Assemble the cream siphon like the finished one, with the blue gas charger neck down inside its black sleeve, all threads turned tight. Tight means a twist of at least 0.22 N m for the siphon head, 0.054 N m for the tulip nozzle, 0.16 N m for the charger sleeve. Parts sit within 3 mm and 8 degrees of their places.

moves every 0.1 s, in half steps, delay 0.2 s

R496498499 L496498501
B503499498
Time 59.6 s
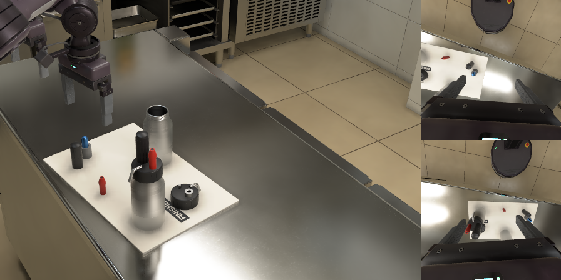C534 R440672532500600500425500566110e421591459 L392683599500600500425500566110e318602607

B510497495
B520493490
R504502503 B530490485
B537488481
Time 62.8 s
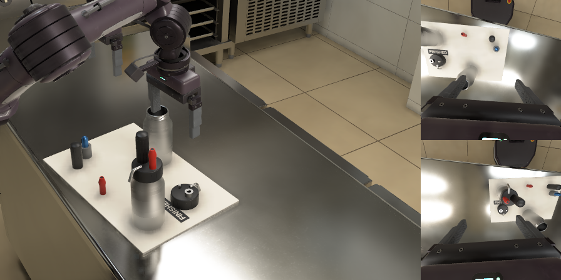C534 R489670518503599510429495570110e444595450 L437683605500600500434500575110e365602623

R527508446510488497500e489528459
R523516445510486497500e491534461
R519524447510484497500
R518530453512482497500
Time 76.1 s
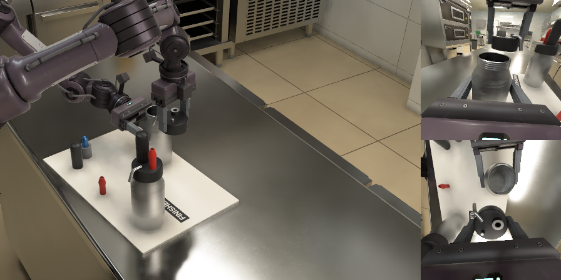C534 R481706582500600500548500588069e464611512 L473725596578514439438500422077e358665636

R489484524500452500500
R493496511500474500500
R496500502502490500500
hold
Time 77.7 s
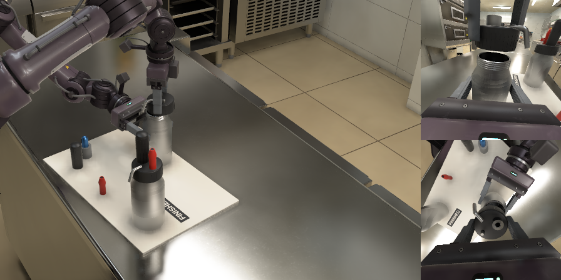C534 R471705598500600500511500599069e456610526 L473725596578514439438500422077e358665636

R498516498
R499514496
R498510496
R498512496
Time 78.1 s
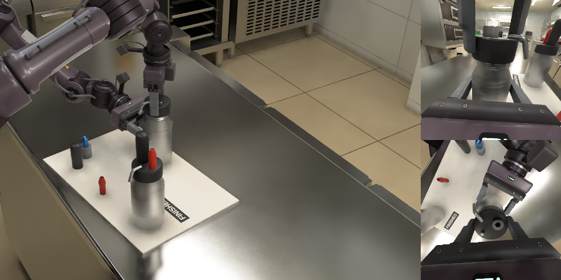C534 R471708599500600500511500599069e456612527 L473725596578514439438500421077e358665636

hold
hold
R500508498
R498502496
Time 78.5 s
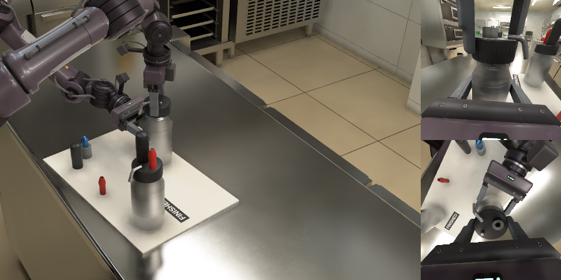C534 R471708599499600500511500599069e456612528 L473725596578514439438500421077e359665636

R498498496
R498496496
R497494494
R495494495
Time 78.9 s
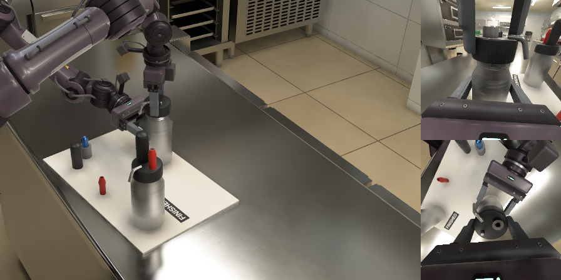C534 R471708598500600500511500599069e456612527 L473725596578514438438500422077e358665636

R496498497
R498502498
R498506498
R498508496
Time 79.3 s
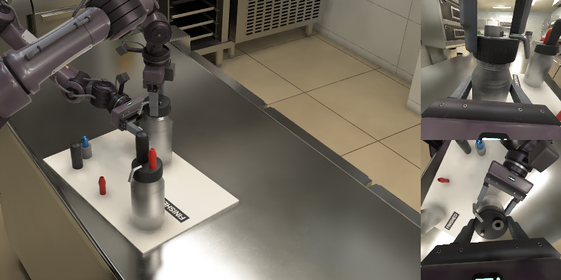C534 R470708598500600500511500599069e457612527 L473725596578514439438500422077e358665636

R498506496
R498504496
hold
hold
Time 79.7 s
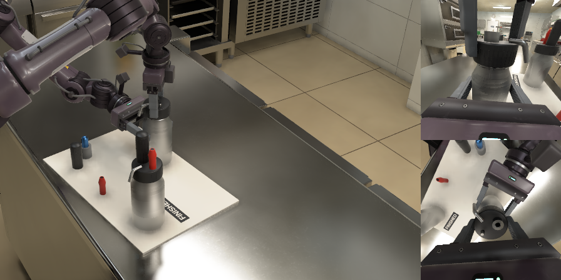C534 R470709598500600500511500599069e457612527 L473725596578514439438500421077e358665636

R500504498500544500500
R500504498500590500500
R499504496500606500500
R499504496500606500500
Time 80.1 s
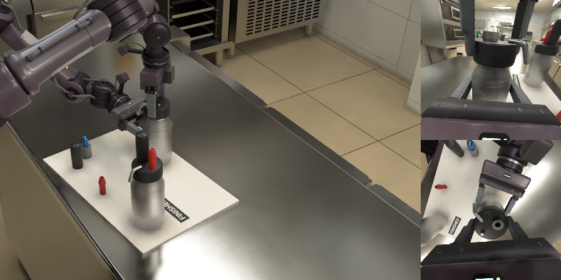C534 R470709598500600500542500591069e458615527 L473725596578514439438500422077e358665636

R499502496500606500500
R499502496500608500500e503516506
R499502496500608500500e499508506
R498502496500606500500e499506504
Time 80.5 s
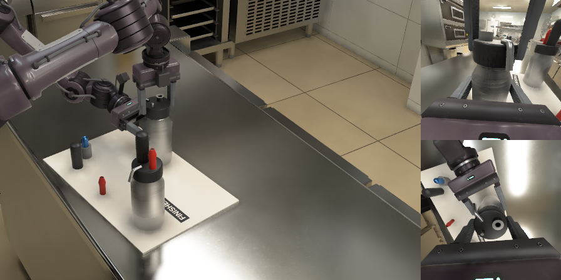C534 R470709598500600500594500533069e460619527 L473725596578514438438500422077e358665636

R499502496500606500500e497504506
R499502496500608500500e499508506
R498502496500608500500e497504508
R498502496500606500500e497504508
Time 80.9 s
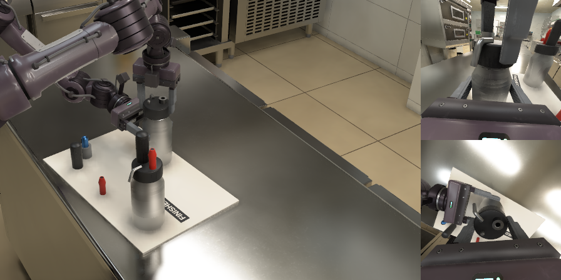C534 R470709598500600500584500446069e460620527 L473725596578514439438500422077e358665636

R498502496500606500500e497506508
R498502496500606500500e497506508
R498502496500608500500e497508510
R498500496500608500500e497504508
